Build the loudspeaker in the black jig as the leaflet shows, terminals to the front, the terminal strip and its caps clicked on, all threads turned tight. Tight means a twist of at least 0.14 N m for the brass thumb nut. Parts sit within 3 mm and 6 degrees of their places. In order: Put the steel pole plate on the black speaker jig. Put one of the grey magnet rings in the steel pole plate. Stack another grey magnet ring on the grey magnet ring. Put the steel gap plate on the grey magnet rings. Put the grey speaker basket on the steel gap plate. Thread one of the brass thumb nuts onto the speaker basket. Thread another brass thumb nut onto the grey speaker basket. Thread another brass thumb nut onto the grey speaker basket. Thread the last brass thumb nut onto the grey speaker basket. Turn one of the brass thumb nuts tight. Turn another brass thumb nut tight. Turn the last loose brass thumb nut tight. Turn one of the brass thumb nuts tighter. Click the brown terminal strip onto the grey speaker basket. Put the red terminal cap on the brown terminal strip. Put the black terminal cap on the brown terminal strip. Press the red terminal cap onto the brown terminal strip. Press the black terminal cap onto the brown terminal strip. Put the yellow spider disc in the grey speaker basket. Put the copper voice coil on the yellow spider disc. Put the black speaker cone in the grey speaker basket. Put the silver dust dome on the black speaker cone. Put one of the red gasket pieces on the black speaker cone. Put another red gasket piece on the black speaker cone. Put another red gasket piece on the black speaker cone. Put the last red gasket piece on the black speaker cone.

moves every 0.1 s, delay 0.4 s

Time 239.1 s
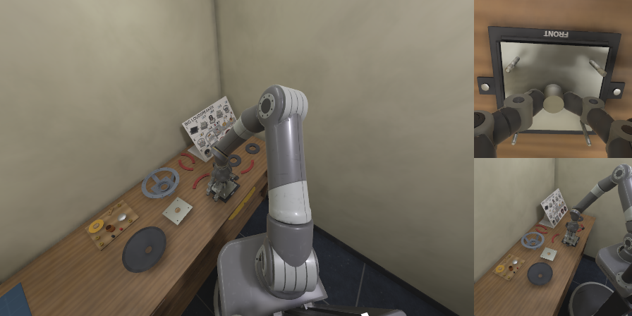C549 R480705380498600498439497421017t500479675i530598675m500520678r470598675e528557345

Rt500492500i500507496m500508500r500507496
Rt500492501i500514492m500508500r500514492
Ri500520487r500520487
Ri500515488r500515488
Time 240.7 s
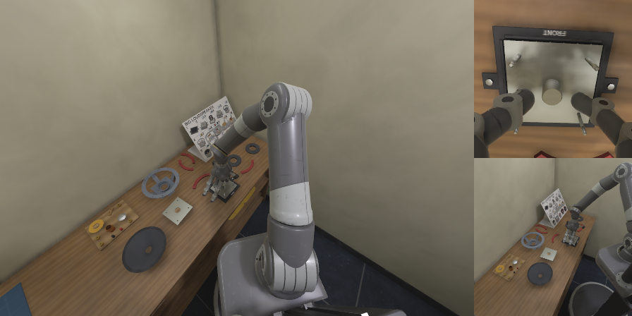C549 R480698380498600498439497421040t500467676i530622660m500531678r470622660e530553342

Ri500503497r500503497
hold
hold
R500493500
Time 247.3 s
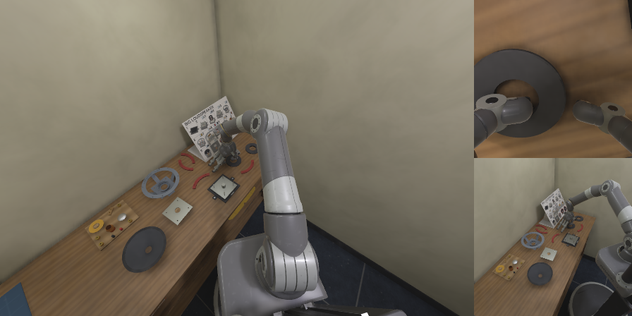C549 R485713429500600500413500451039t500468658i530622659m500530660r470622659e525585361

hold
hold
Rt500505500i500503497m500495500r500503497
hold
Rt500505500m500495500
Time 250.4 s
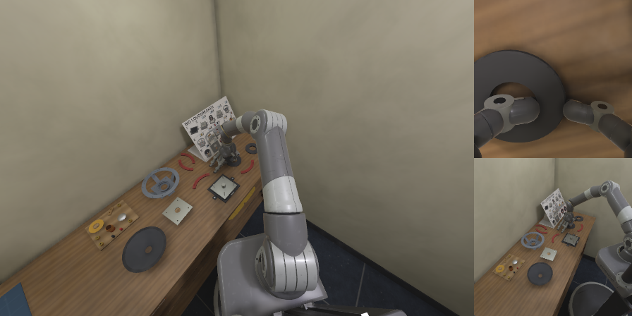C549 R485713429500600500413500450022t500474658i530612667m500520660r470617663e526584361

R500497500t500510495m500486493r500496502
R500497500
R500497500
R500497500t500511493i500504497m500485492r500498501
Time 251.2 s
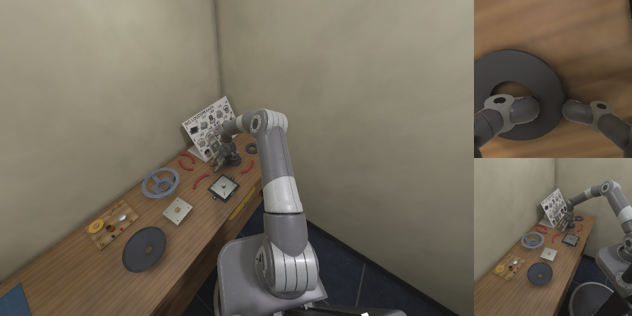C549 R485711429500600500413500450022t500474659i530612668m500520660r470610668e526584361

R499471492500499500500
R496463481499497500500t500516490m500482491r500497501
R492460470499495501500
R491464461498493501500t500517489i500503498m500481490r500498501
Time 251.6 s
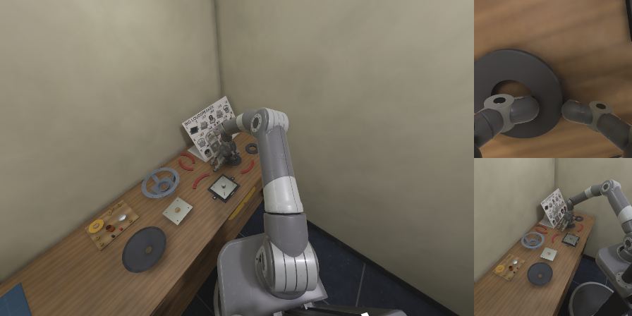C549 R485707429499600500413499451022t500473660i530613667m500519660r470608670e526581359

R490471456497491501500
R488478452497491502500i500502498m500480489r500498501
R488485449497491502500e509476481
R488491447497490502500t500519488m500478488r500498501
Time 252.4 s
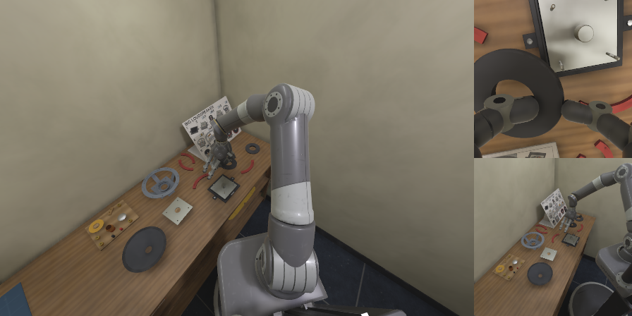C549 R477685395495600494426492433022t500473660i530612667m500519660r470603672e532554342

R491515462498493502500t500521486i500499500m500475486r500497502
R495520480499496501500
R499518494t500522485i500499500r500497502
R501509499i500496502m500474485
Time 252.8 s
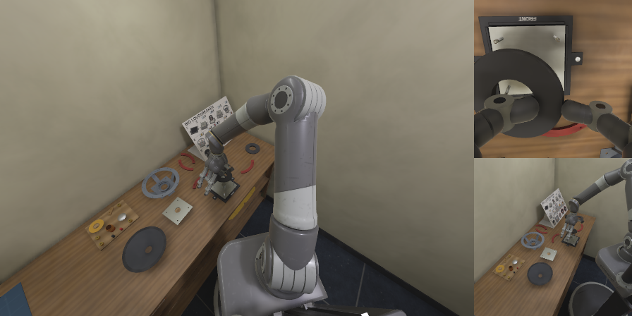C549 R471687372491599490437487423022t500474660i530605672m500519660r470601673e533549337

Rt500523484i500495503m500473485r500498501
R500498500i500495503r500498501
hold
hold
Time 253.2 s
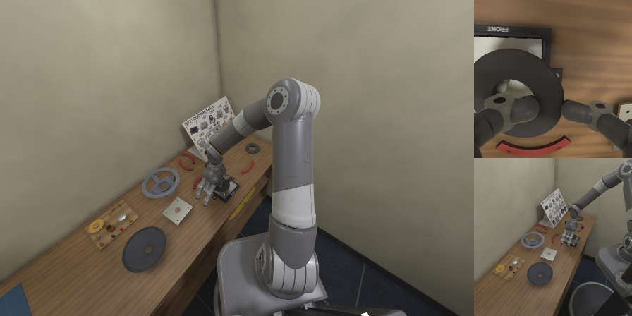C549 R470694367491599488440485421021t500474660i530602673m500519660r470598675e532551340

hold
R500503500501500499500
R500508500502500498500
R499510500502500498500
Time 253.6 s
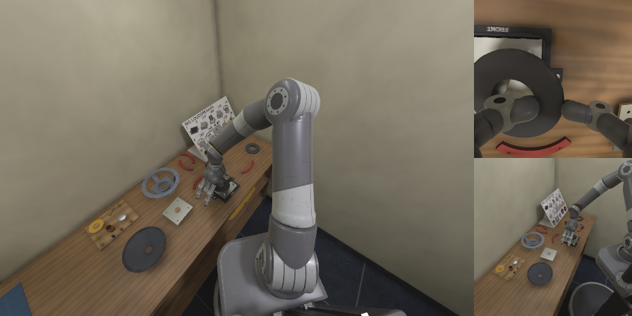C549 R470694367491599488440485421021t500474661i530598675m500518660r470596676e532551340

R499508500502500499500
hold
R501500499
hold
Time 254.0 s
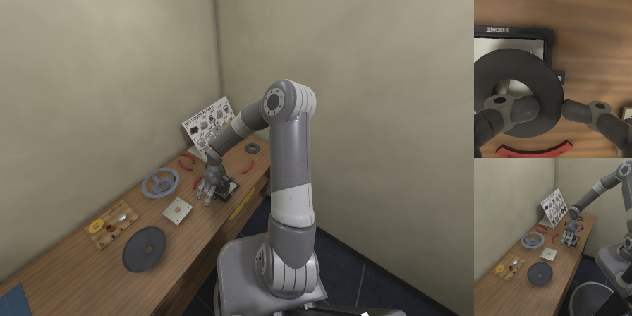C549 R470697367492599490440487421021t500474661i530598675m500518660r470596676e529552341

hold
R500500500t500518489m500478489r500499500
Rt500506497m500492497
Rt500499500m500501500r500501500
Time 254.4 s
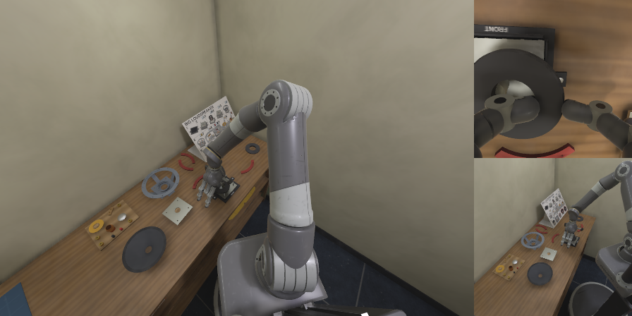C549 R470698367492599491440488421021t500474660i530598675m500519661r470596676e528553341

Rt500497500m500502500r500501500
Rt500496500m500504500
Rt500495500m500505500
Rt500493499i500513492m500510500r500514492
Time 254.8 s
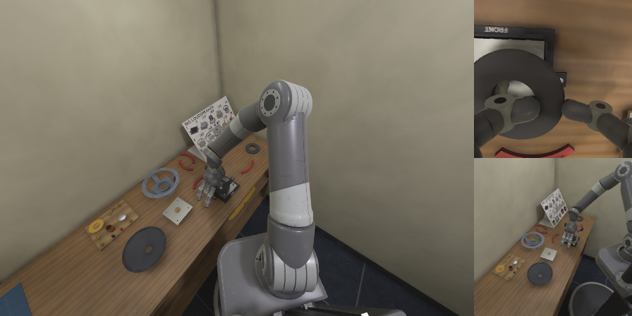C549 R470698367493599491440488421022t500474660i530598675m500519661r470596676e528553341

Rt500496498i500519488m500508499r500517490
Ri500520487r500516490
Rt500500499i500514490r500515489
Ri500508493r500512491
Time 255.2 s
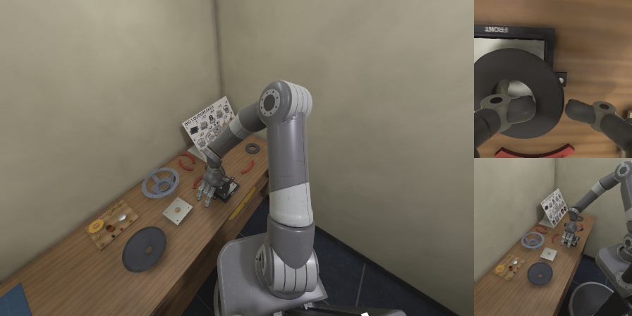C549 R470698367493599491440488421033t500469660i530601674m500525661r470599675e528553341

Rt500501500i500504496r500508493
Ri500504496r500504496
Ri500505496
Rr500505496
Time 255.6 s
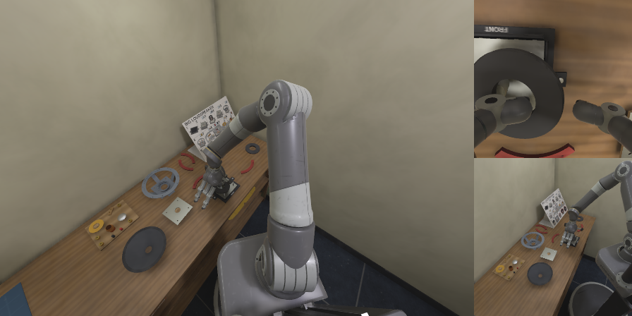C549 R470698367493599491440488421040t500467658i530621660m500530660r470620661e528553341

Ri500504496r500505496
hold
R501499501499500500500i500501499
R505495506498500502500
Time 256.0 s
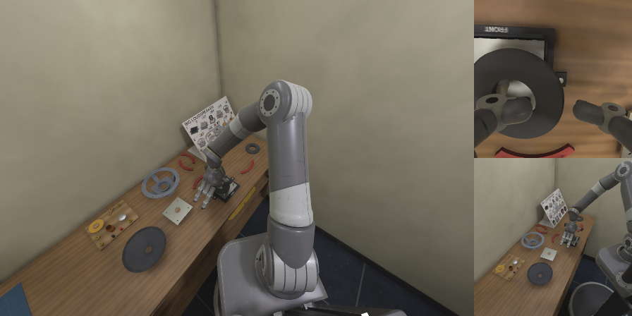C549 R470698367493599491440488421039t500468658i530623658m500530660r470620661e528553341

R510490513496500503500
R515485519493500505500
R517483522492500506500
R515486520493500505500
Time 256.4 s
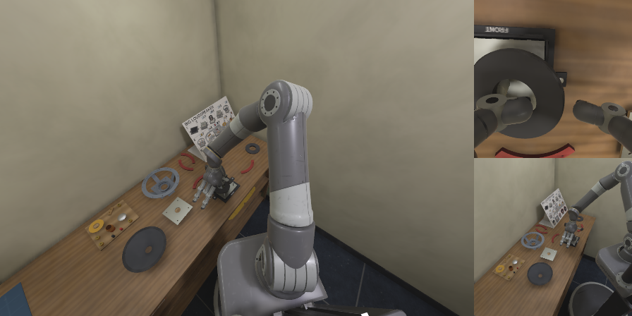C549 R471697368492599490440487421039t500468658i530625656m500530660r470624657e531553341

R510490514495500504500
R504495507
hold
R500500499
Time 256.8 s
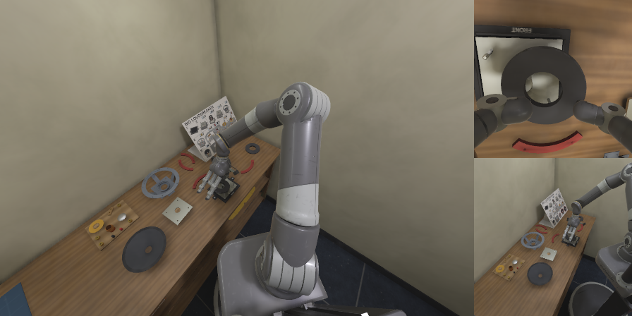C549 R477690376485597480441475423039t500468658i530625657m500530660r470625657e543556344

hold
hold
Rt500493508i500495505m500507507r500495504
Rt500477517i500484512m500525517r500485511
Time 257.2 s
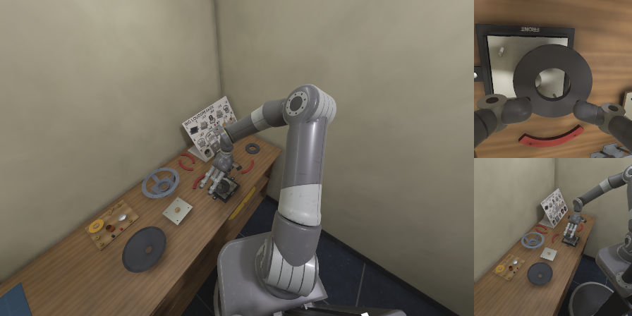C549 R478689378483596478442472424039t500468658i530625657m500530660r470625657e545557344

Rt500456519i500475517m500546518r500476516
Rt500451510i500474515m500549509r500473515
Rt500467503i500481510r500480510
Rt500481498i500489505m500514498
Rt500491498
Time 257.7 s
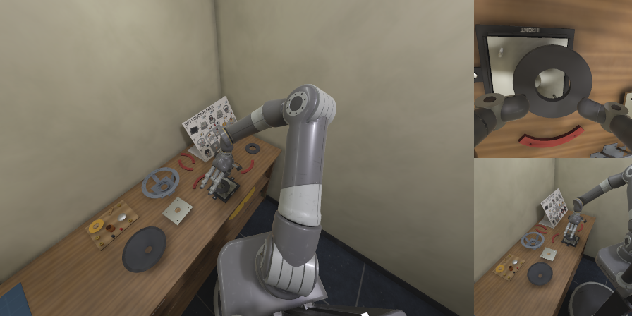C549 R478689378483596478442472424071t500454671i530615665m500548674r470614665e545557344

Rr500499501
Rt500502499i500495500m500496500r500495500
R500502500t500511499i500488500m500488500r500487500
R499505499i500488500m500489500r500488500
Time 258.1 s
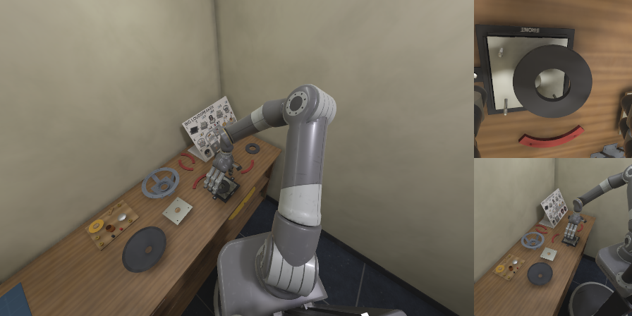C549 R478689378483596478442472424152t500411677i530592678m500590678r470591677e545557344

R499506499t500509499i500489500m500490500r500489500
R499506499t500508500i500496500m500491500r500495500
R499505499t500507500i500496500m500496500r500495500
R499505498t500506500i500496500m500497500r500496500
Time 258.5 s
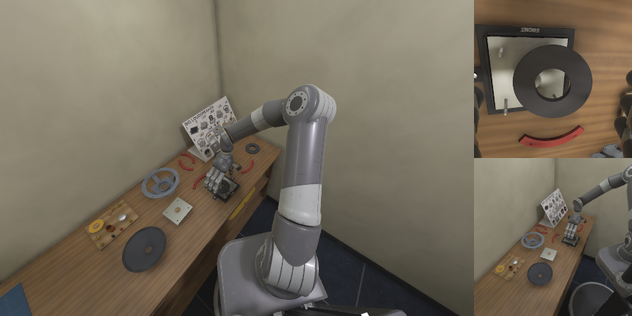C549 R478690378483596478442472424142t500416677i530581678m500581679r470581678e545558345

R499505498t500500499
R500506499t500501500
R500506499t500500501r500498500
R499505499t500510502i500494501m500495501r500494501
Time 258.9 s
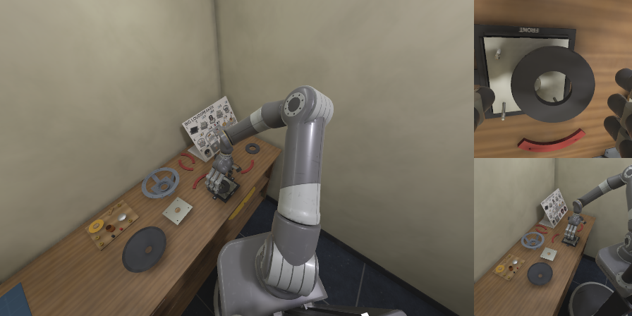C549 R477692377483596478442472424124t500425676i530574678m500572679r470573678e544559346

R499503499t500503500i500499500m500499500r500499500
Rt500509500i500496500m500496500r500496500
Rt500497498i500502499m500501499r500503499
Rt500496499
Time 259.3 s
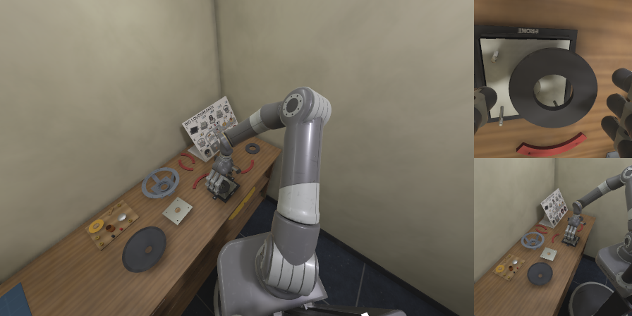C549 R477695377483596478442472424122t500426677i530571678m500571679r470570678e544560347

hold
hold
R499504499m500501500
R499508498
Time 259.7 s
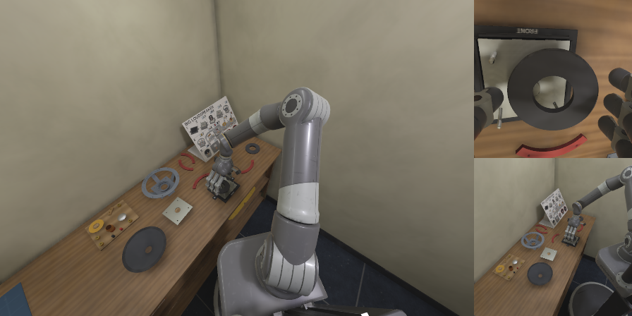C549 R477695377483596478442472424116t500430676i530569678m500569678r470569678e544560347

R499509498
R498507498
R499504499
hold
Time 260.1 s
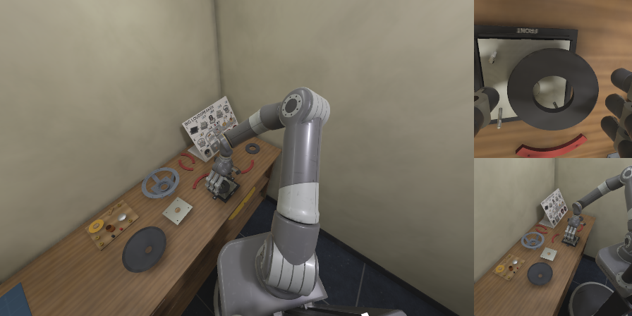C549 R477697376483596478442472424119t500428676i530570678m500570678r470570678e544561348

hold
hold
Rt500504500i500495500m500496500r500495500
Rt500505500i500494500m500495500r500494500
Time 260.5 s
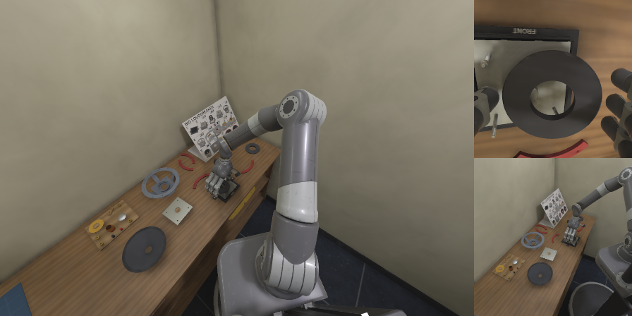C549 R476699376483596478442472424119t500428676i530570678m500571678r470570678e543562348

Ri500494500m500495500r500494500
Ri500494500m500495500r500494500
Rt500502500i500494500m500495500r500494500
Rt500502500i500494500m500495500r500494500
Rt500504500i500494500m500501500r500494501
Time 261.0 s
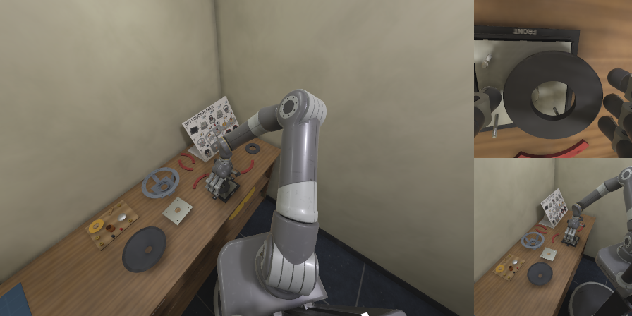C549 R476699376483596478442472424111t500431676i530565678m500566678r470565678e543562348

Rt500499500i500494500r500494501
Ri500494500m500501500r500494500
Ri500499500r500495500
Rt500502500r500501500
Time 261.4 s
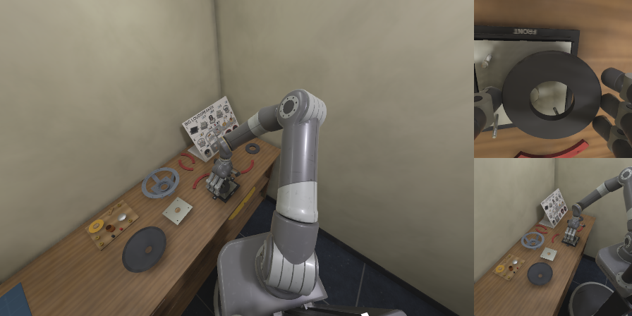C549 R476699376483596478442472424107t500433676i530558678m500563678r470558678e543562348

Rt500517500i500494500m500493500r500496500
Rt500530499i500487500m500486501r500489500
R500500499t500538496i500481498m500482500r500482498
Rr500482498
Rt500538496i500479498m500481500r500480498
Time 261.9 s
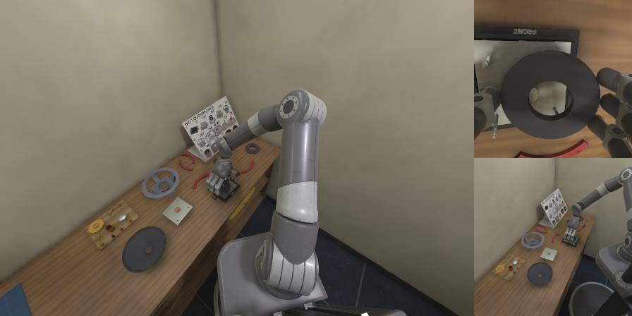C549 R476699376483596478442472424108t500432676i530555678m500564678r470554678e543562348

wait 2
R501495501502500498500
R503491503506500495500
R505492507511500492500
R506496508513500491500
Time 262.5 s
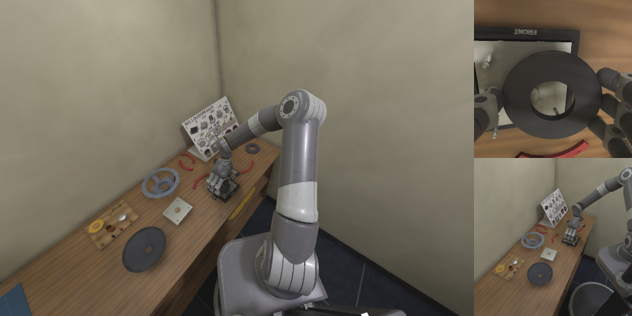C549 R477699376483596478442472424102t500436676i530554678m500561678r470553678e543562348

R505497507511500492500
R503496505508500494500
R502497503505500496500
hold
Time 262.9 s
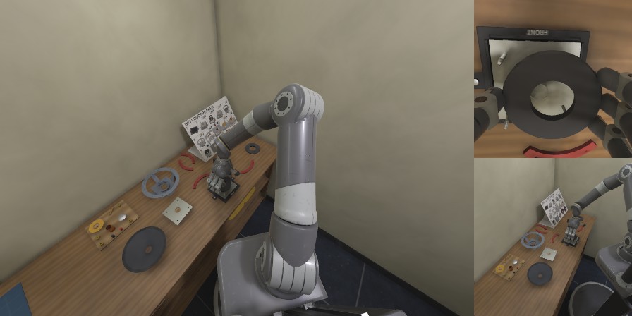C549 R479697379493599491439489421102t500436676i530554678m500561678r470553678e535555343

hold
hold
hold
R500503499
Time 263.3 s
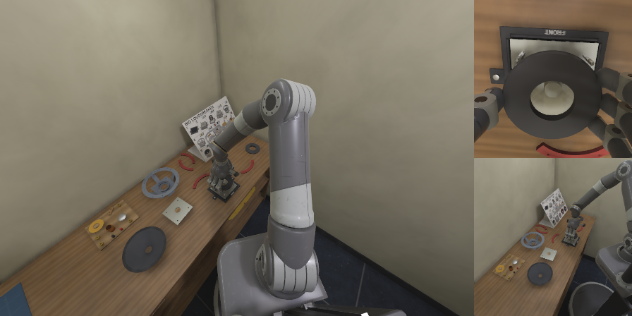C549 R480696380499600499439499421102t500436676i530554678m500561678r470553678e529551340

R499506499
R499508499
R500508500
R500512500
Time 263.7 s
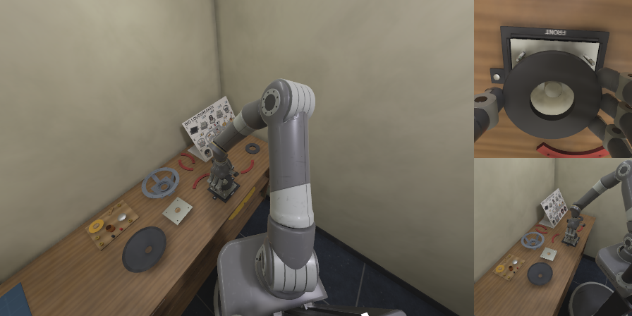C549 R480697380499600499439499421102t500436676i530554678m500561678r470553678e529552340

R500515500
R500514500
R500509500
R500504499
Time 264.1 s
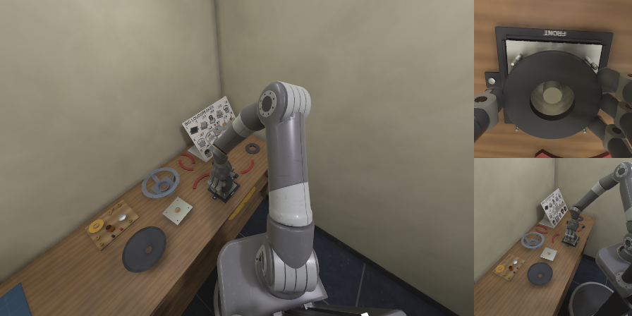C549 R480702380499600499439499421102t500436676i530554678m500561678r470553678e527554343

hold
R500500500500500500500
hold
R500501500500500500500t500528498i500484499m500485500r500485499
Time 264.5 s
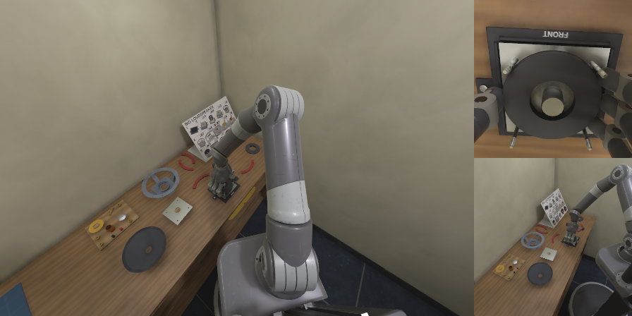C549 R479707380499600499439498421102t500436676i530554678m500561678r470553678e526557345

Rt500510500i500495500m500495500r500495500
Rt500499500i500501500m500501500r500501500
Rt500498500i500502500m500502500r500502500
Rt500498500i500504500m500504500r500504500
